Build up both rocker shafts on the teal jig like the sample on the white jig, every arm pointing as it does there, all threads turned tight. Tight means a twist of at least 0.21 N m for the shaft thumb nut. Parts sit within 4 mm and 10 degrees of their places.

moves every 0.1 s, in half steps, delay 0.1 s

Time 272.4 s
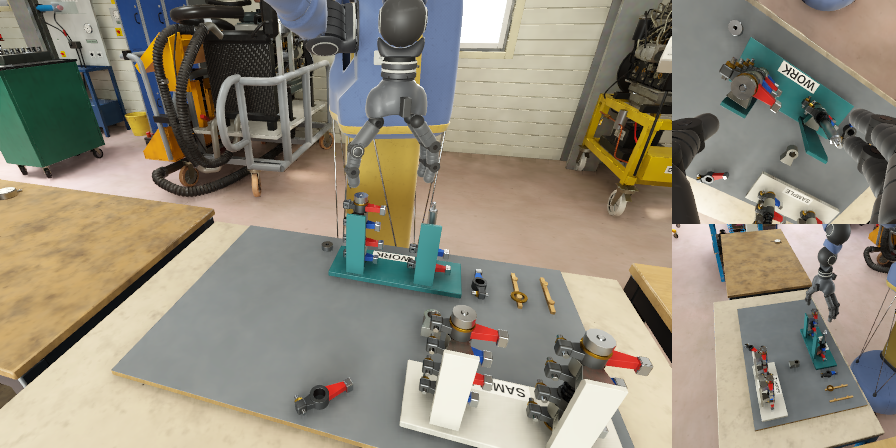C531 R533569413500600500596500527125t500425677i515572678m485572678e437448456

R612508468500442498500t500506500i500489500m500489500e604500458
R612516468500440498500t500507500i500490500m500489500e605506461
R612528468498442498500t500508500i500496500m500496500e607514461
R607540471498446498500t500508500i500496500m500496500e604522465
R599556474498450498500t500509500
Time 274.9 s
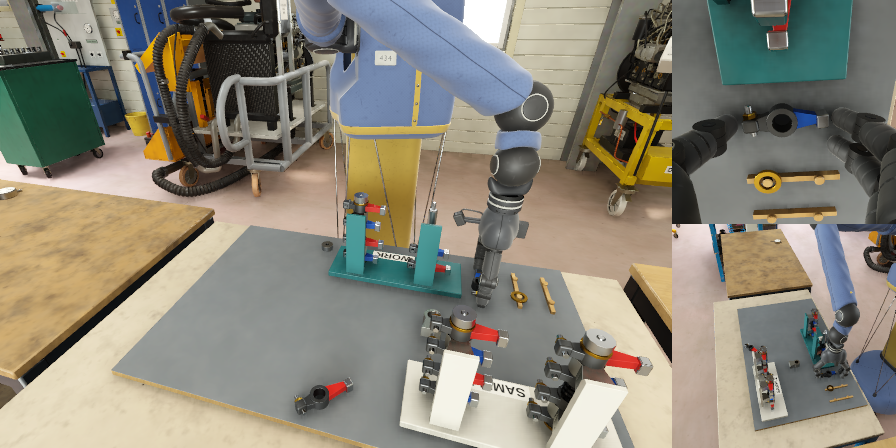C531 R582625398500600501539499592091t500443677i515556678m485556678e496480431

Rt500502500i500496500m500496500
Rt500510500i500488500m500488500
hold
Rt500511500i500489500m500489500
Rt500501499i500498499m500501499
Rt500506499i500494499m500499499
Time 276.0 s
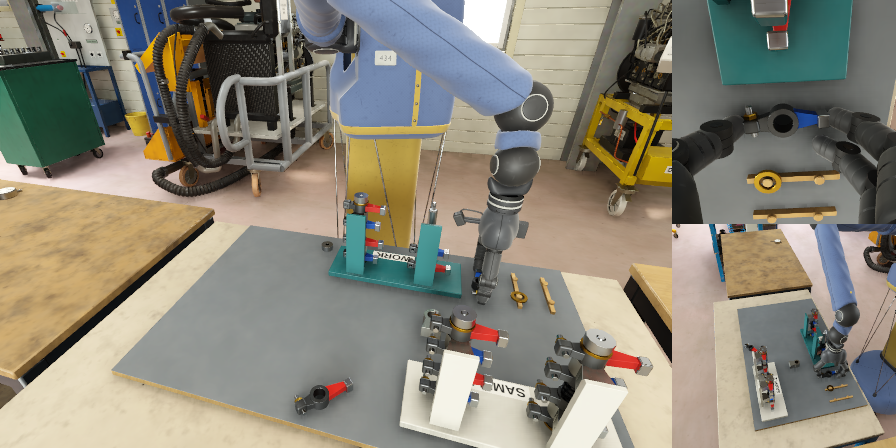C531 R582625398500600501539499592071t500451676i515551678m485539677e496480431

Rt500515498i500480498
hold
R502494502e506494501
R502476502
R502454502500502500500
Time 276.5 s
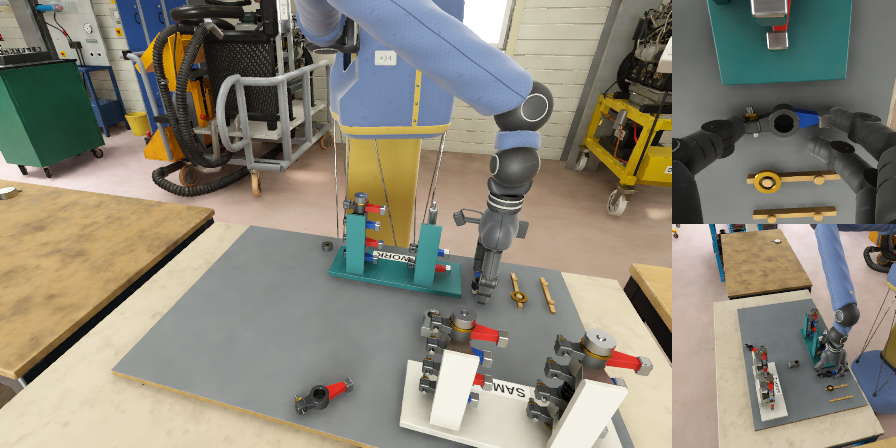C531 R582624398501600501539499592068t500452676i515552678m485534676e496479431

R498426502500508500500
R491404504500514500500
R480392506500528500500e466444518
R474386507502542500500e457444520
R466384510502558500500e447450523
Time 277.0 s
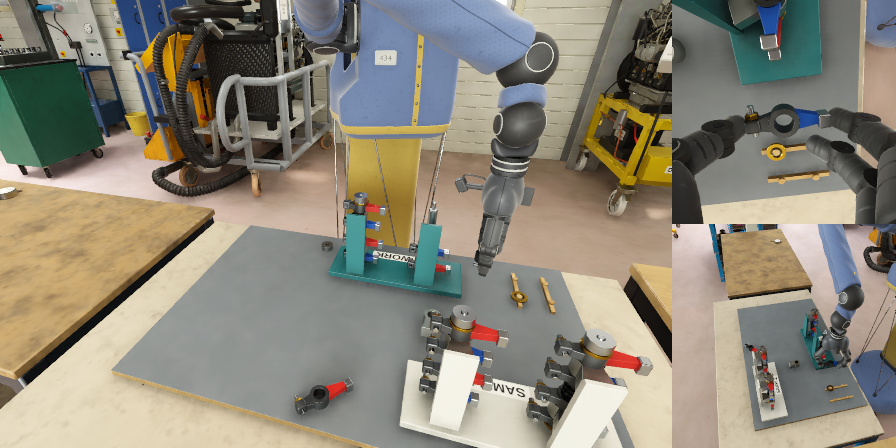C531 R579604399501600500550499587068t500452676i515552678m485534676e489466435

R457392512502570502500
R451402513502576502500
R450414515502578500500
R448426515502582500500e437486519
R448440515502582500500e447482521
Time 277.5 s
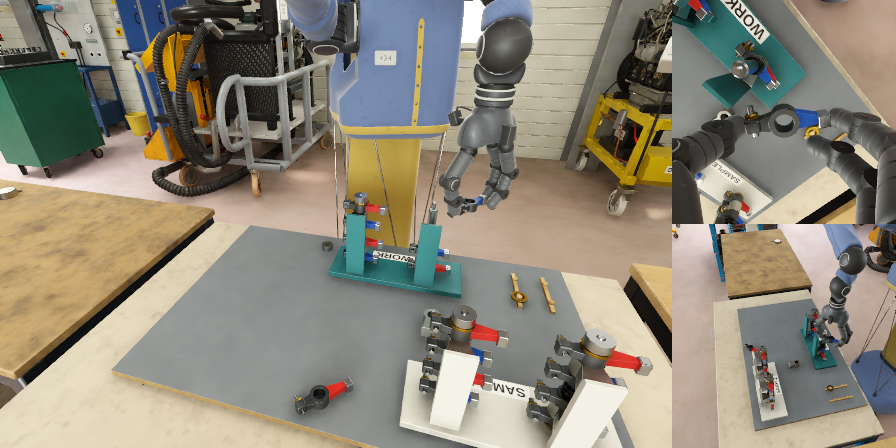C531 R567576402502600500592499538068t500452676i515552678m485534676e470455442

R450458515502582502500e458468527
R455476514502576502500e464480520
R463500511502562500500e464510505
R470522507500548500500e468526498
R482536507500528500500e483532491
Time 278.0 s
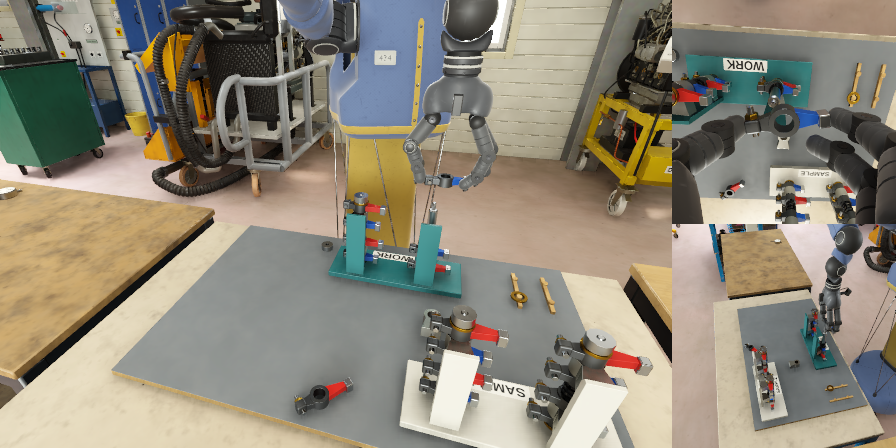C531 R554567405501600500594499467068t500452676i515552678m485534676e457450447

R493538505502514500500e494530489
R501522504
hold
hold
hold
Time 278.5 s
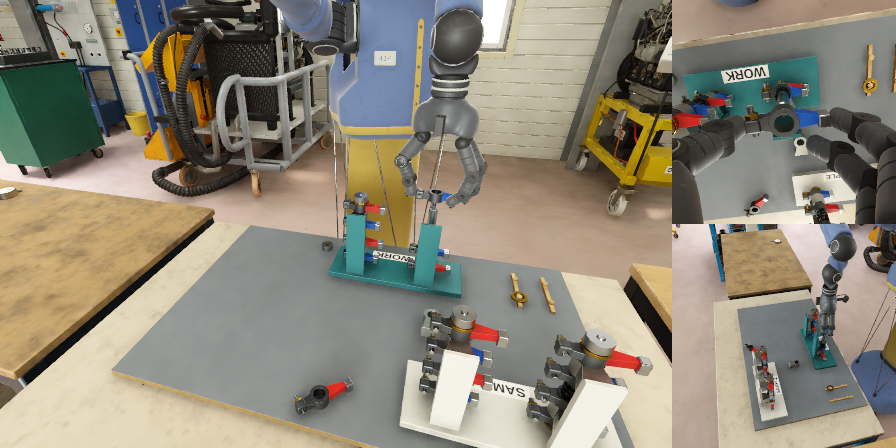C531 R551575406501600500588499453068t500452676i515552678m485534676e455455445

R500510502498500500500
R501522504498502500500
R501524504
R504518503
R504514503
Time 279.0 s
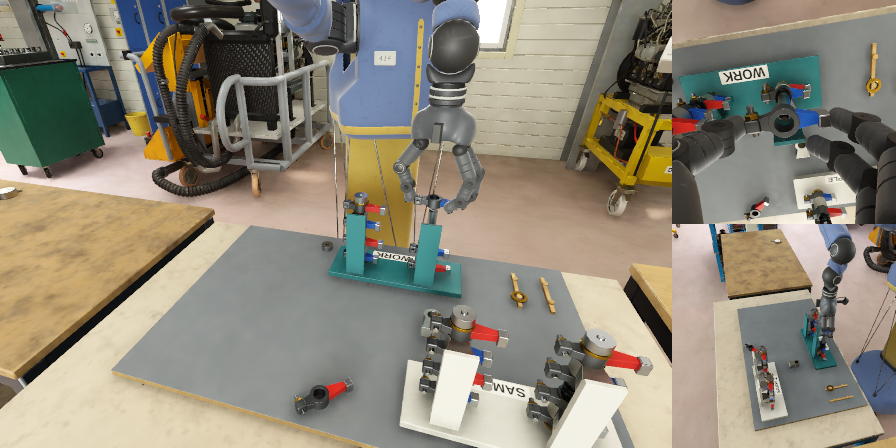C531 R551579406501600500588499453068t500452676i515552678m485534676e454458444

R503516505
R501526504
R502538502
R502548502500498500500e505530487
R502552502498496500500e507530487
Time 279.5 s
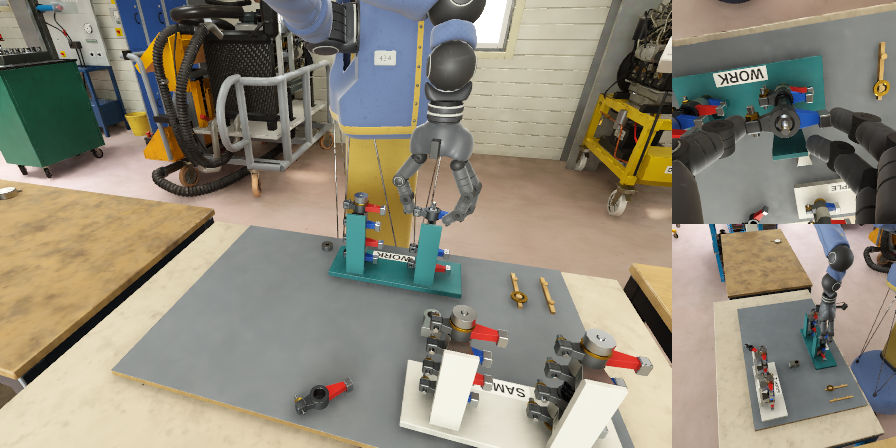C531 R551587406501600500588499453068t500452676i515552678m485534676e455463442

R502540502498494500500
R502524502500494500500
R502508502
hold
hold
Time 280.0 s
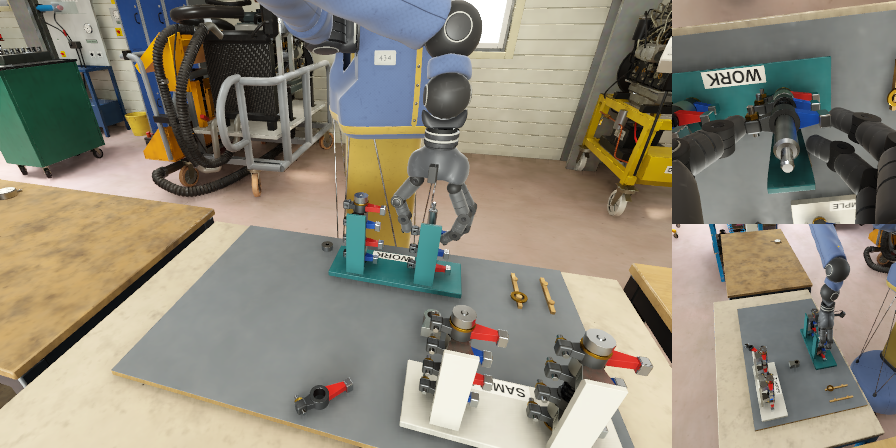C531 R551597406501600500590499456068t500452676i515552678m485534676e456468440

Rt500510499i500484499
Rt500504500i500494500
Rt500499500i500501500m500501500
Rt500498500i500502500m500502500
R504498503t500497500i500503500m500504500
Rt500496500i500504500m500505500
R502498502t500493500i500506500m500517501
Rt500495500i500504500
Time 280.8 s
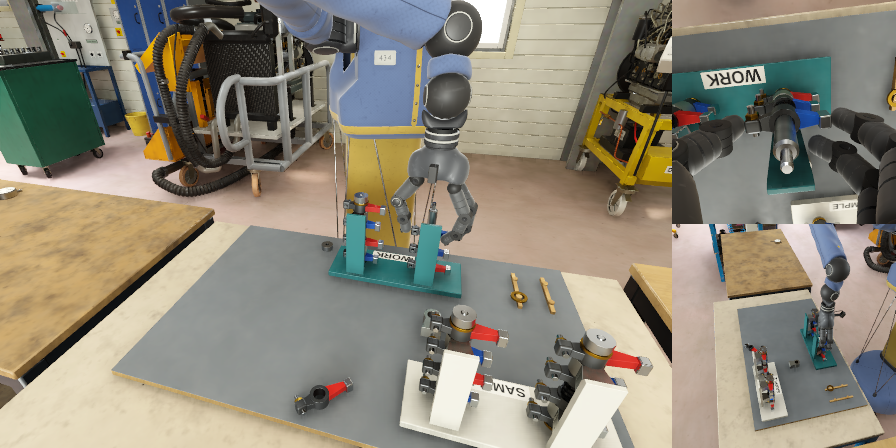C531 R551597406501600500590498456075t500449677i515556678m485537676e456468440

Ri500499500m500513501
Ri500496500
R502494502i500495500
R502484502
R504472503
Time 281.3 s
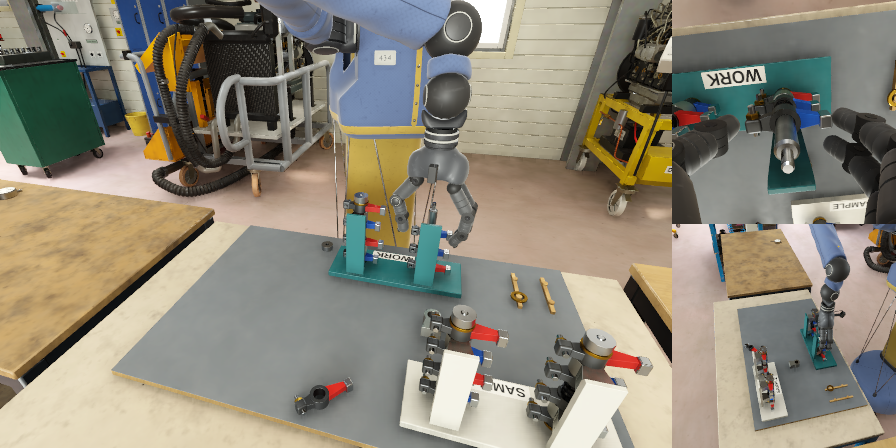C531 R551596406501600500590499456087t500444677i515556678m485553678e455468440

R504468503
R502472502
R502482500m500501501
hold
R502498502m500501500
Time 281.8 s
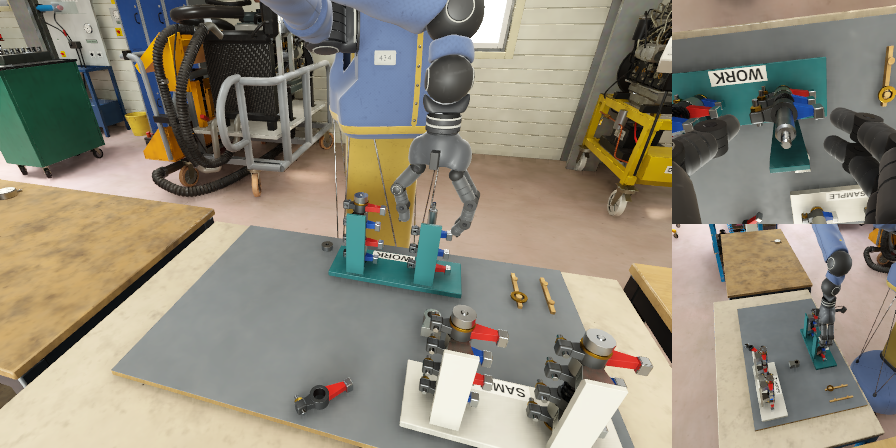C531 R551590406502600499590498456087t500444677i515555679m485553678e455465441

hold
R502494502t500504500i500496500m500496500
R502476502t500512500i500489500m500488500e499486506
R502458498i500489500m500488500e498476510
R501452484500498500500t500512500i500488500m500488500e502476509
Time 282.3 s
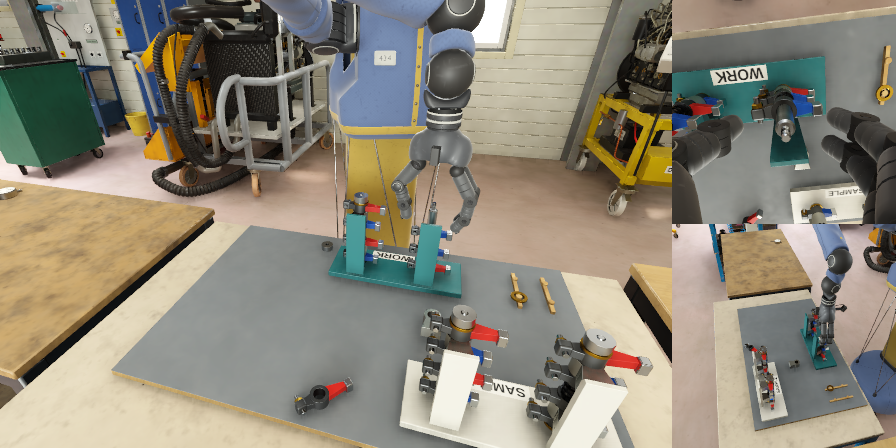C531 R551587406502600499590498456075t500451677i515549679m485548678e455463442

R499454463500494500500t500512500i500488500m500488500
R494472436500490502500t500512500i500488500m500488500
R492496413500488502500t500511500i500487500m500489500
R493528405500488502500t500504499i500496499m500497499e539524479
R493554409500488502500t500503500i500497500m500497500e548536472
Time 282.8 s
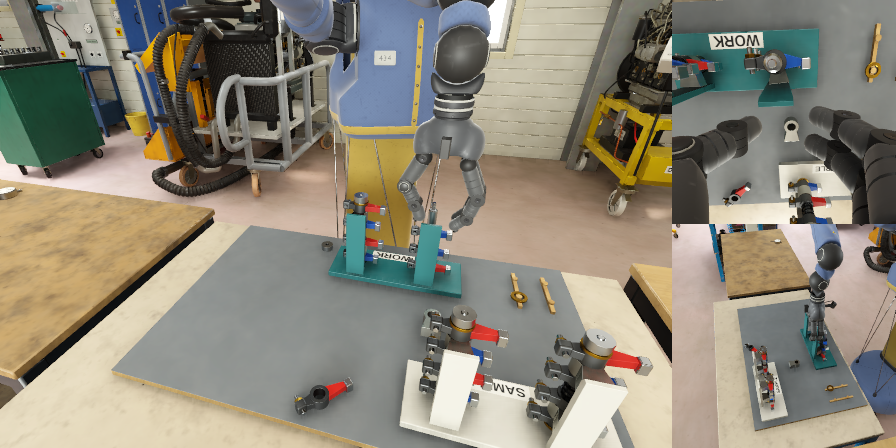C531 R549581389501600500593499464041t500468677i515532679m485531678e459459443

R493576428500488502500t500504499i500497499m500497499e540552471
R496592448498492502500t500509498i500492498m500493499e532564471
R498598467496494501500t500502500i500498500m500499500e525568474
R497592481t500505499i500495499m500496499e518564479
R501570494t500496501i500502501m500502501e511554484
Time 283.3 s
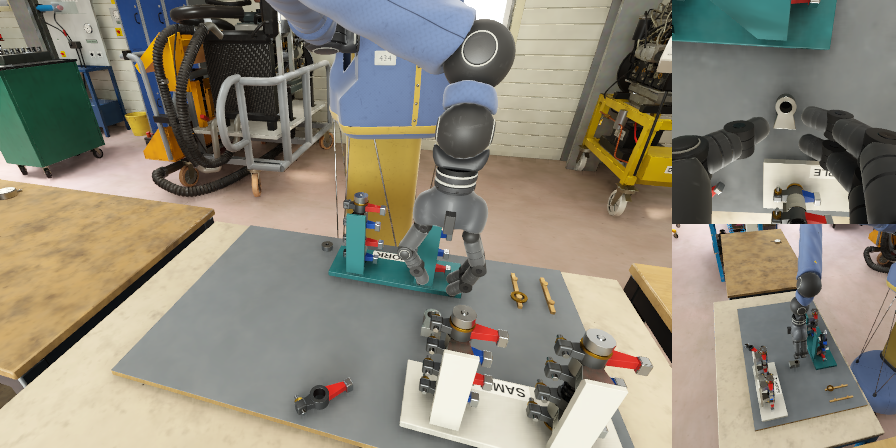C531 R548605373500600501596501472031t500474676i515527677m485527677e469473435

R502548500498500500500t500497501e506540489
R504524503m500502501e503522494
hold
hold
hold
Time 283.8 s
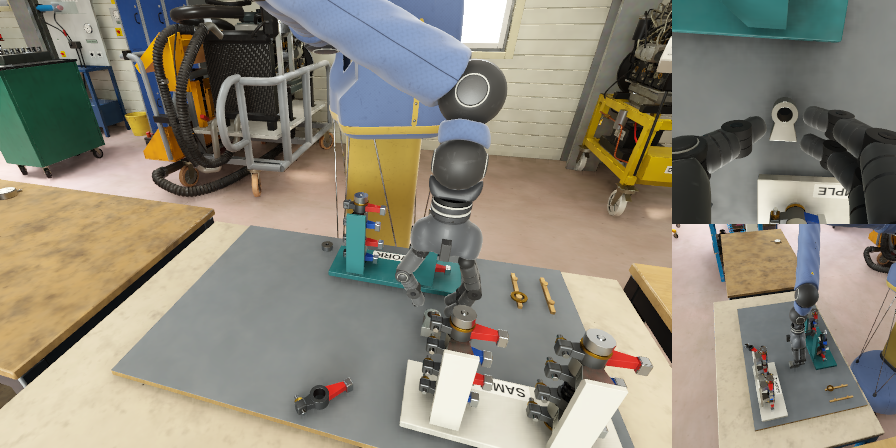C531 R548614372500600500596500472034t500471677i515528678m485528678e471480433

R501520506
R500542508
R501546506
R501534504
R501518504
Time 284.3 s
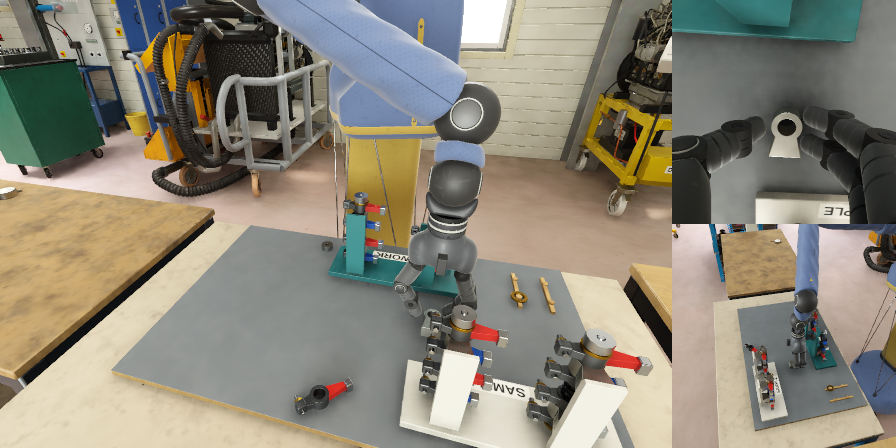C531 R548622373500600500596500472034t500471677i515528678m485528678e471485432

hold
hold
hold
hold
Rt500508500i500492500m500492500
Rt500512500i500488500m500488500
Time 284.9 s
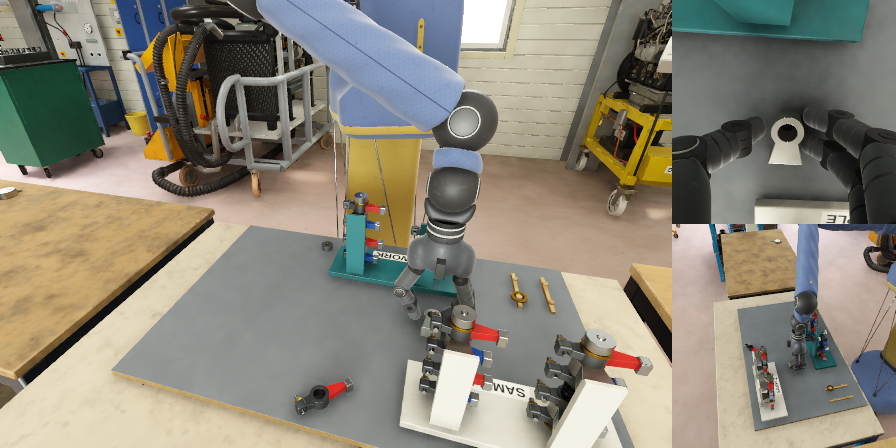C531 R548624373500600500596500472033t500472677i515527678m485527678e471487432

Rt500512500i500488500m500488500
Rt500501499i500501499m500499499
Rt500506496i500498498m500496497
Rt500511494i500494496m500492495
Rt500512495i500492497m500490496
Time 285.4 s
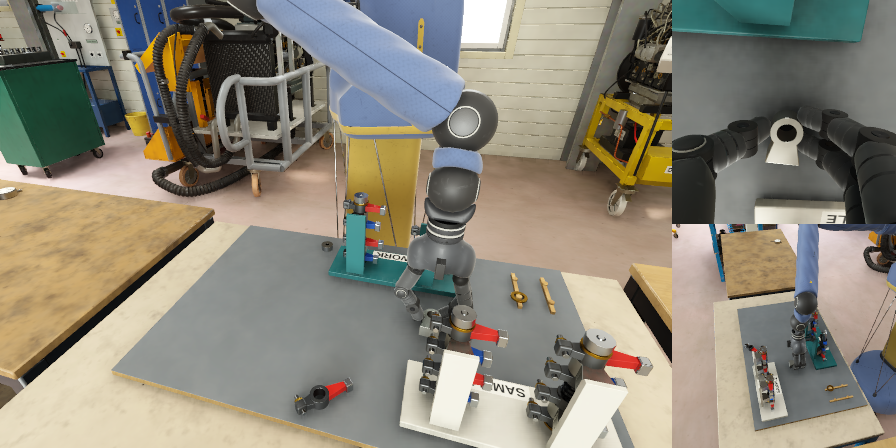C531 R548624373500600500596500472023t500477676i515522678m485523678e470487432

Rt500513495i500490497m500487496
hold
hold
hold
R502476500
R502452500e501474504
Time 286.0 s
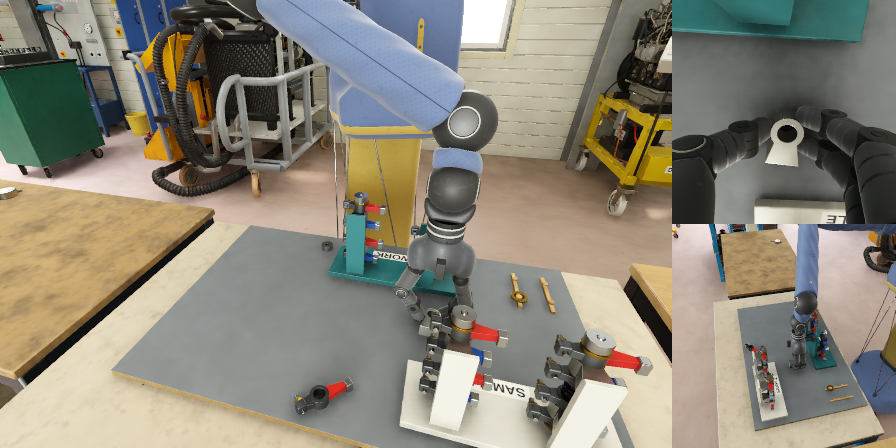C531 R548623373500600500596500472021t500478676i515521677m485522678e471487432

R504426503e498454510
R503406507e495446513
R504390513e491440517
R503386525500498500500e486438520
R506388542500496500500e481434525
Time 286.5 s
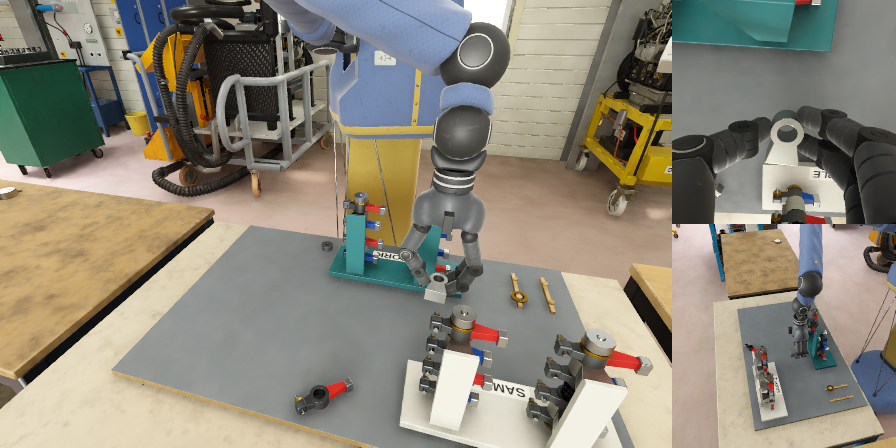C531 R548600375500600499596500472021t500478676i515521677m485522678e468473436

R507394558502496500500e481436527
R512408578502494500500e476444528
R513426592502494500500e472454527
R512448596502494500500e476466522
R513468594502492500500
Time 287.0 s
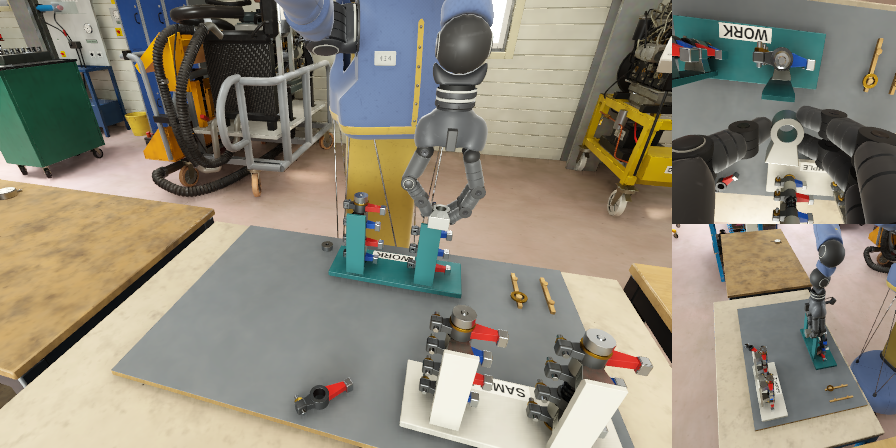C531 R550575395501600499597499477021t500478676i515521677m485522678e460455444

R511492571
R507506548502496500500
R504508523
R504502509502500500500
hold
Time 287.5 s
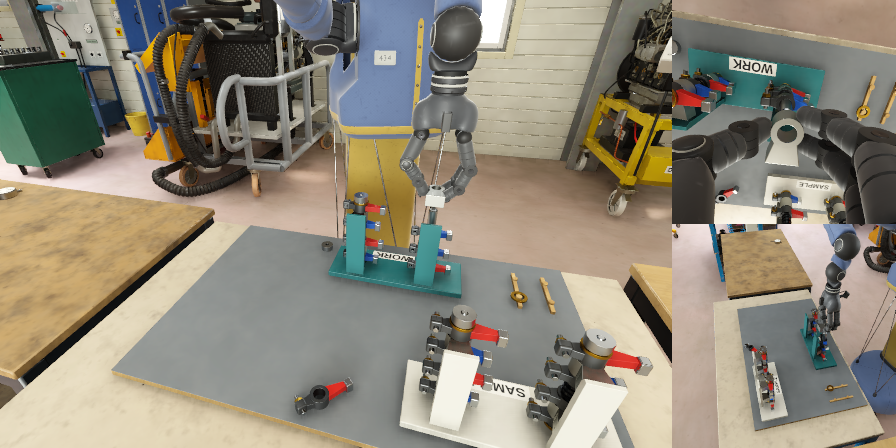C531 R551574408500600499598500481021t500478676i515521677m485522678e455452447

hold
R501510504
R501520504498500498500
R502522502
R500518500e497512495
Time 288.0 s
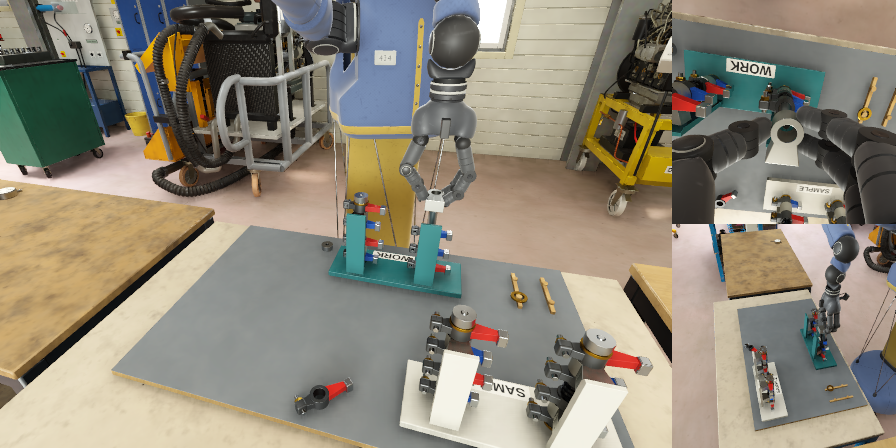C531 R551578408501600499598499481021t500478676i515521677m485522678e455454446

R502518502
R504516503
R502514502
R501516504
R501516504
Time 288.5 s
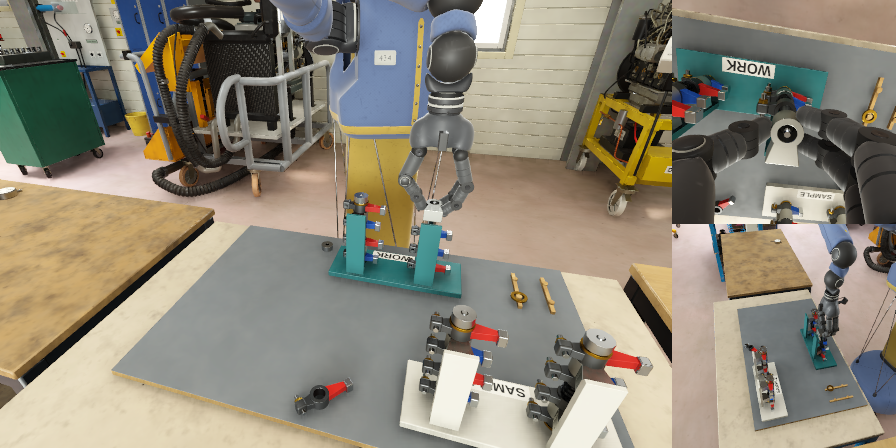C531 R551583408501600499598499481021t500478676i515521677m485522678e455457444

R502516502
R502522502500502500500
R501526504
R501526504498504500500e503518493
R501518504
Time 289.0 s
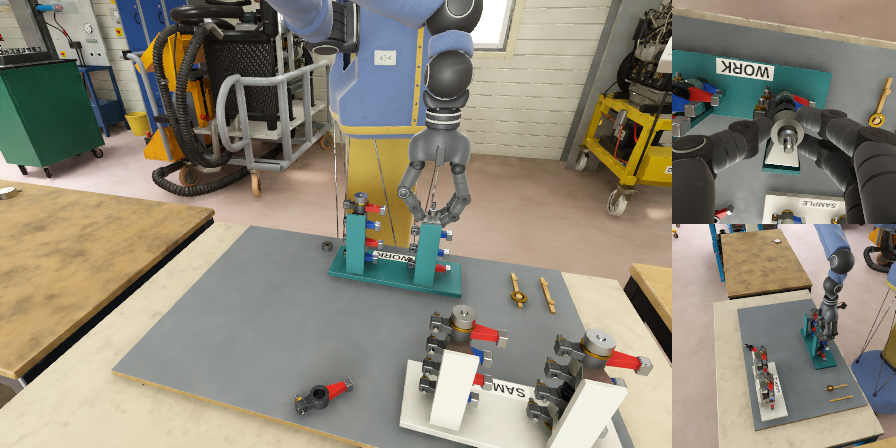C531 R551590408502600499598498479021t500478676i515521677m485522678e455462443

R501508504
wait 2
Rt500509497i500493498m500491497
Rt500503499i500498499m500497499
Rt500499500i500501500m500501500
Rt500498500i500502500m500502500
Rt500497500i500502500m500502500
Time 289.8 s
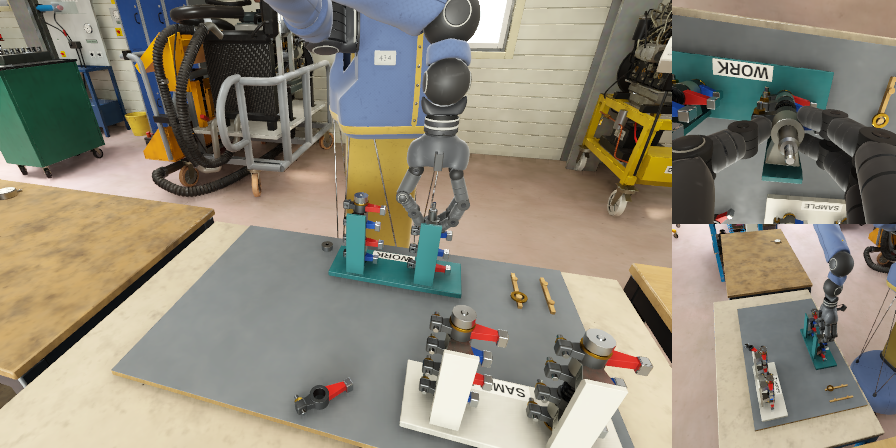C531 R551592408502600498598498478024t500477676i515522678m485524678e455463442

Rt500498500
hold
hold
hold
R504476501t500496500i500505500m500504500
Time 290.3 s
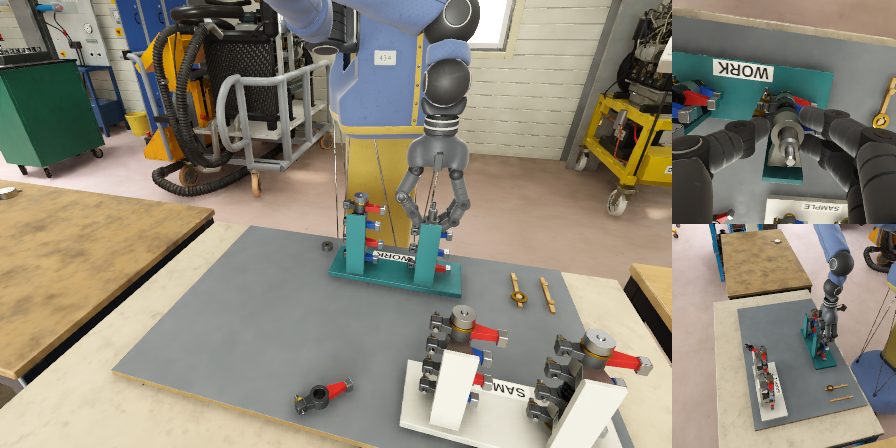C531 R551592409502600499598498478028t500475676i515524678m485526678e455463442

R504452501t500487500i500514500m500514499
R502430502t500479501i500522501m500522500
R498422500t500473501i500527501m500526500e494458519
R489428484502496500500t500473500i500527500m500525500e494460519
R476442463502492500500t500481500e491472517
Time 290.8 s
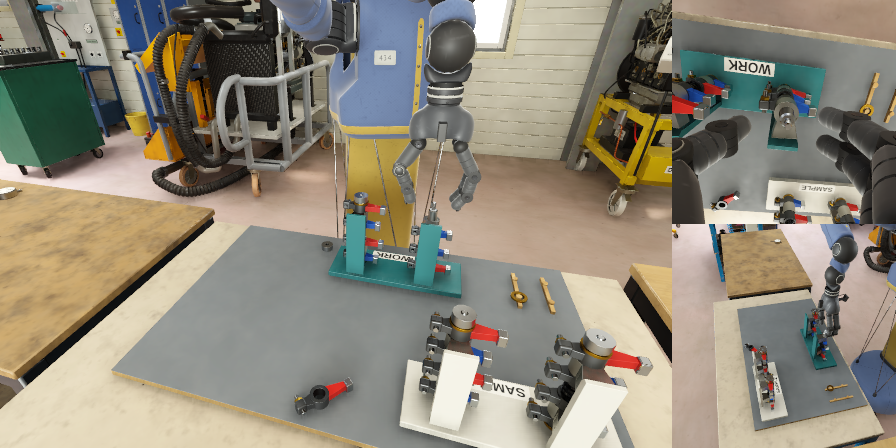C531 R550577408502600498598498479074t500451677i515547679m485549678e454455446

R457460437500488502500e490484512
R442474418500484502500e488492508
R436490409500480500500e491502502
R434502408500480500500e499510496
R436512409500480502500e506516491
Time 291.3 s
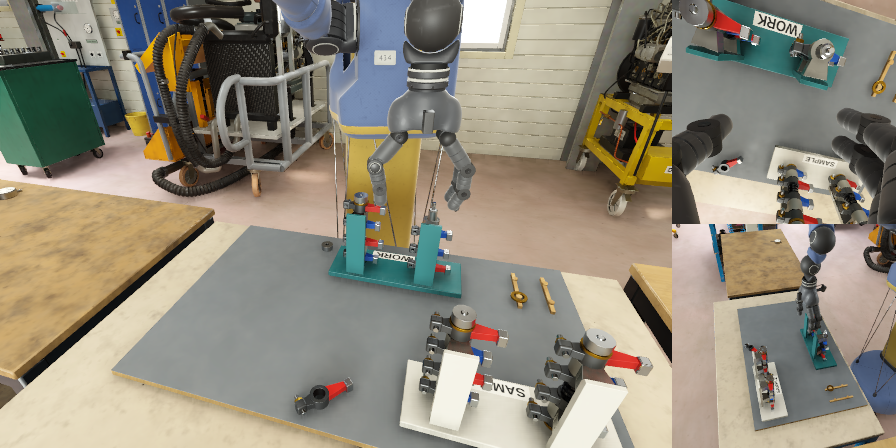C531 R536569387502600500600498493102t500437677i515561678m485561678e451450449

R434518406498480502500e513522484
R436528409498482502500e516528481
R437534411498482502500e523532478
R439542413498482502500e522548472
R440546417498482502500e517568466
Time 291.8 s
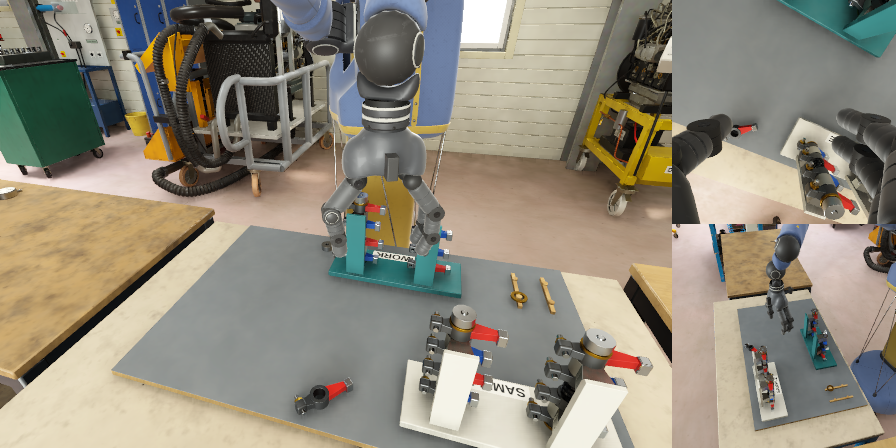C531 R519577361502600501599498512102t500437677i515561678m485561678e454455446

R442556420498482502500e525572464
R445566423498484502500e529584463
R452574430497484504500e533592464
R457586439497486504500
R468588453498490502500e530600471
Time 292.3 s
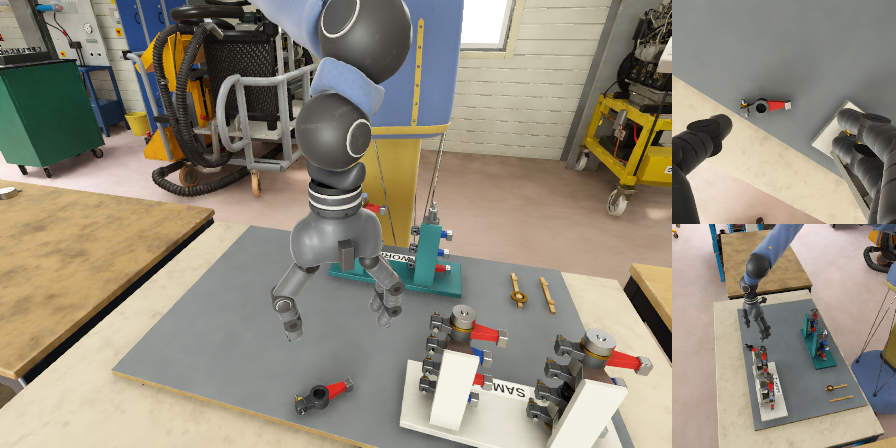C531 R503595338501600502596498528102t500437677i515561678m485561678e461475437

R478586467496494501500
R487572485498496502500
R498550498498498502500
R504526503
hold
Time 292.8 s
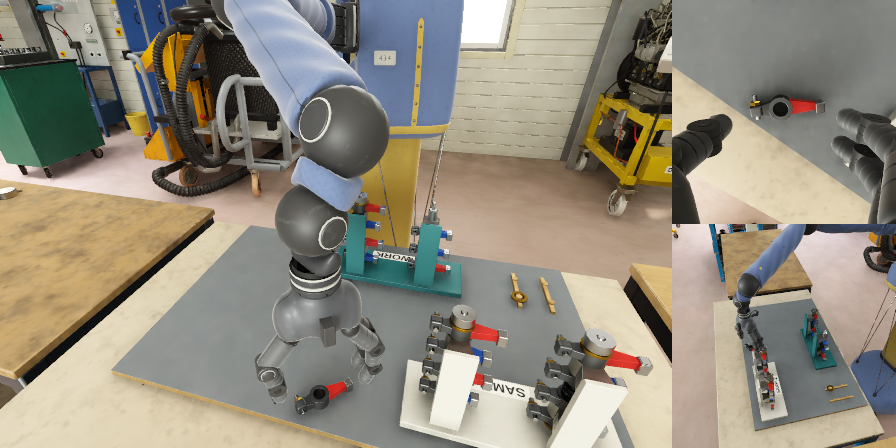C531 R498614331501600501595499532102t500437677i515561678m485561678e466493432

hold
hold
R506522503
R507542505
R505544505
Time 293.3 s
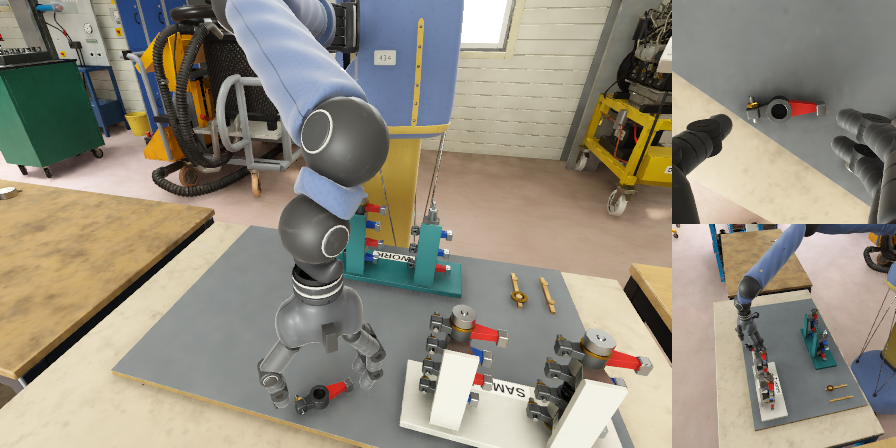C531 R499618332501600501595499532102t500437677i515561678m485561678e466495432

R502532502e505548495
R501518504
hold
hold
hold
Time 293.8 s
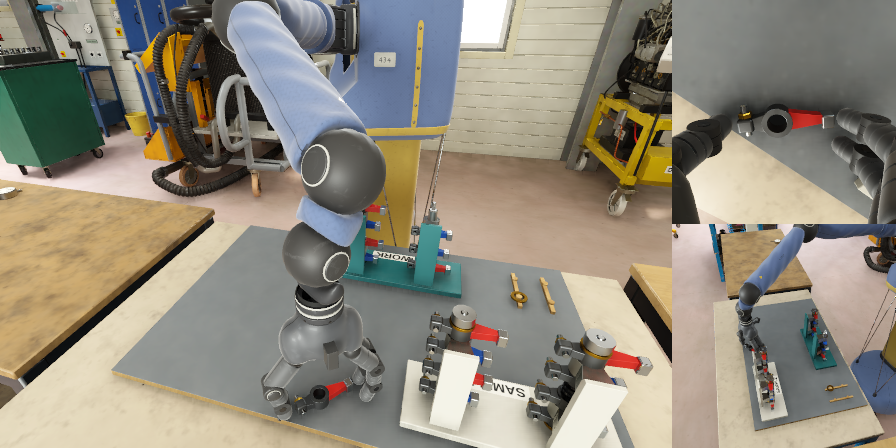C531 R499624332501600501595499532102t500437677i515561678m485561678e465502431

Rt500507500i500495500m500495500
Rt500514500i500488500m500487500
Ri500488500
Rt500502500i500489500m500494500
Ri500496500
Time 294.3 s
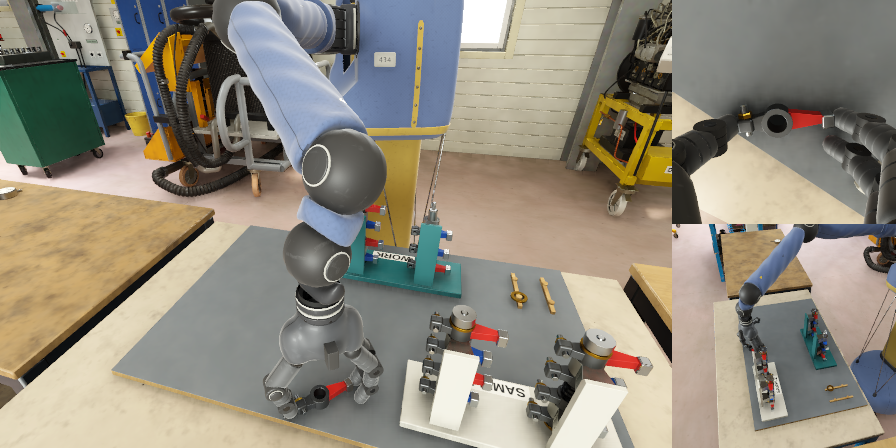C531 R499624332501600501595499532086t500445677i515556678m485551678e466502431

Rt500506499i500491500m500497500
Rt500513499i500489500m500493500
hold
Rt500517499i500483499m500490499
Ri500482498m500492499
Rt500516498i500481498
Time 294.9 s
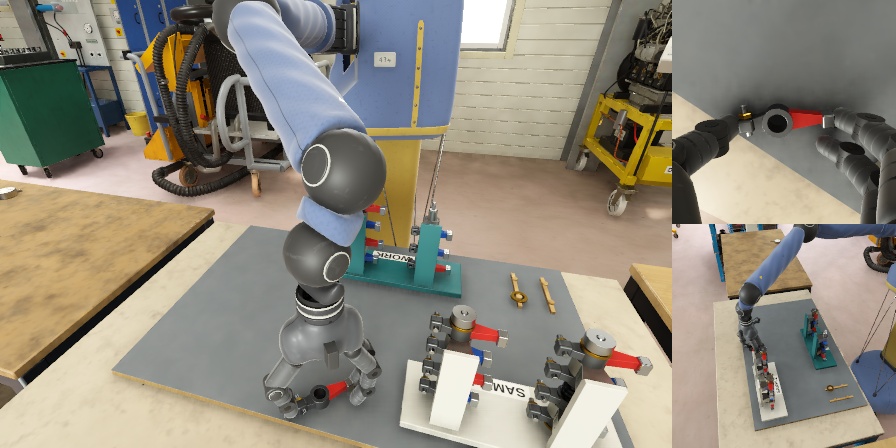C531 R499624332501600501595499532082t500446677i515556678m485544678e466502431

R504494503i500480499
R503476507
R506456511
R513434527500504500500
R522422545500506500500
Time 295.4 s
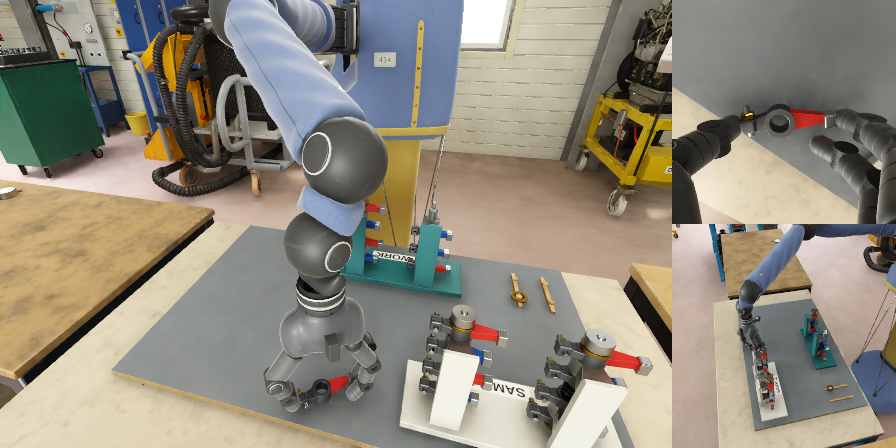C531 R500620332501600500595499532077t500448676i515558678m485538677e464498432

R532414559500510500500
R542416571502514500500e463446522
R551420577502518500500
R558424580502522500500e476456518
R561432585502524498500e486446518
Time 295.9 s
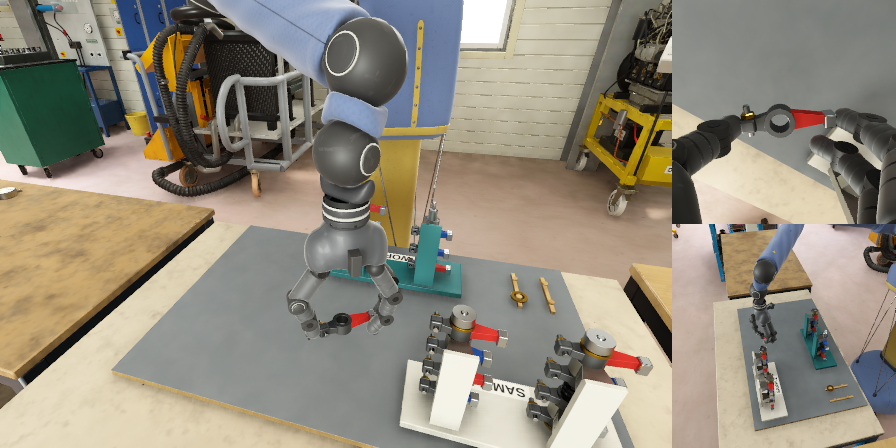C531 R509599349501600499598500522077t500448676i515558678m485538677e451482438

R566440584502526498500e495452515
R569446586502528498500e506448513
R569452588502528498500e510454510
R571454589502530500500e507470507
R573458589502532498500e515466507
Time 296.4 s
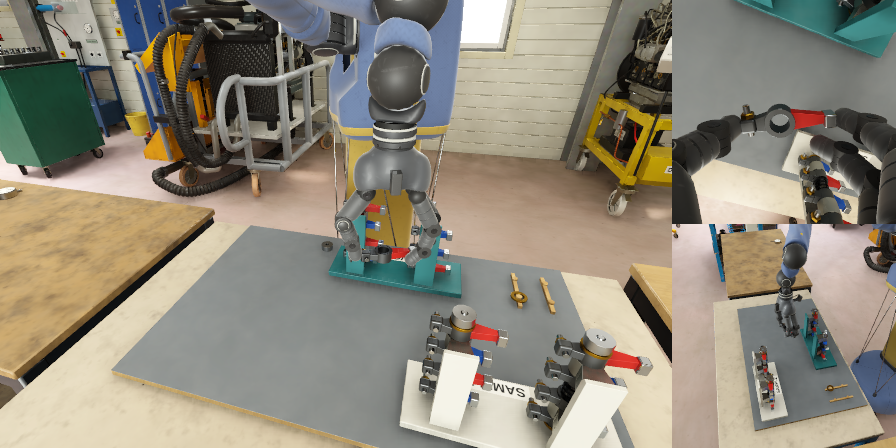C531 R526583372501600499600499496077t500448676i515558678m485538677e447467444

R575464589502532498500e525458507
R577468590502532498500e524472502
R573476585502532498500e521492496
R567484578502530498500e522500492
R550494556502522498500
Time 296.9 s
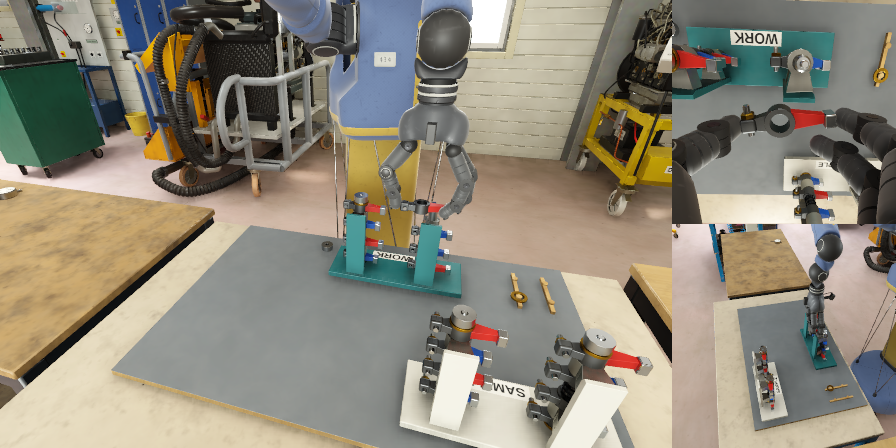C531 R545575397501600498594499466077t500448676i515558678m485538677e452458446

R533502539502514498500
R517502519
R507500507502502500500
hold
hold
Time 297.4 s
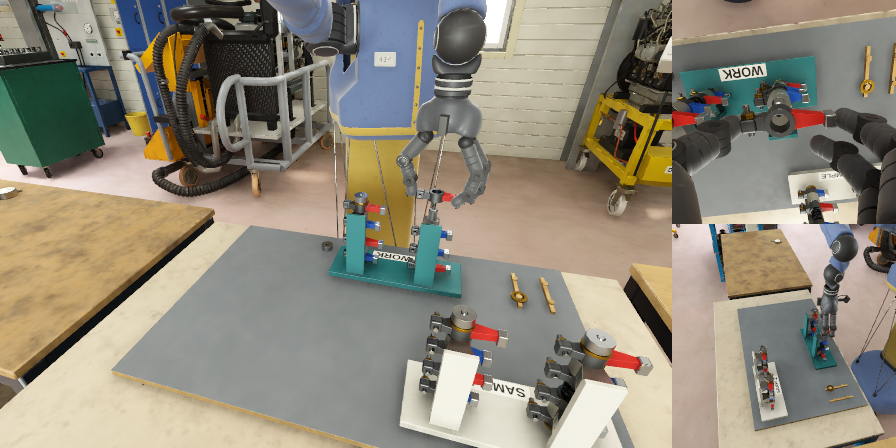C531 R552575405501600499589499455077t500448676i515558678m485538677e455459444

R502504502505494497500
R501514504505488495500
R499518504
R501518504502498500500
R504516503
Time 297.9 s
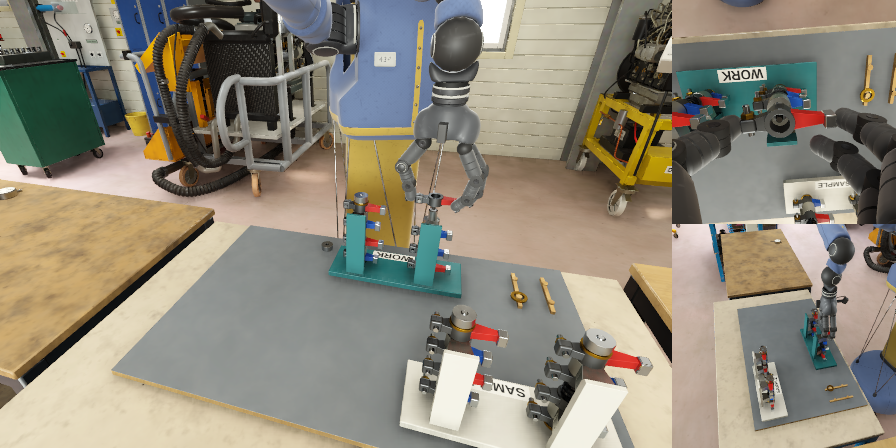C531 R552578406503600502592498460077t500448676i515558678m485538677e453461444

R504514503
R502514502
R502516502
R502520502
R502516502e501510496
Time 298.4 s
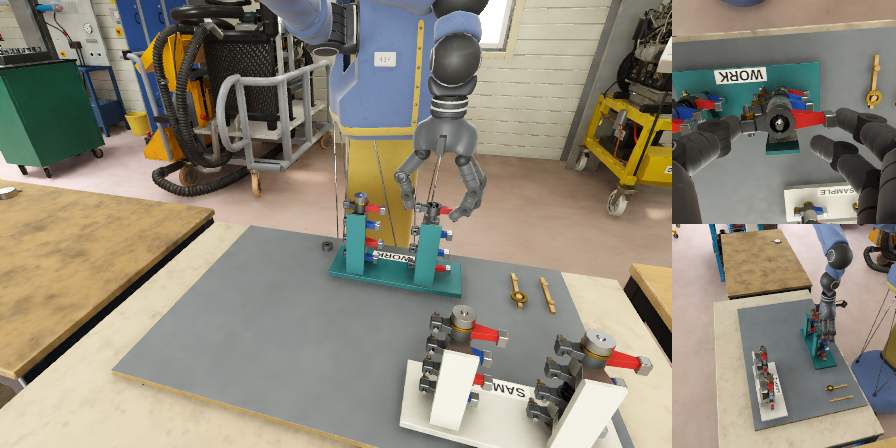C531 R552583406503600503592499460077t500448676i515558678m485538677e454465442

R503508505
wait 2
R502498502t500510500i500483499
Rt500503500i500494500
Rt500499500i500501500m500501500
Rt500498500i500502500m500502500
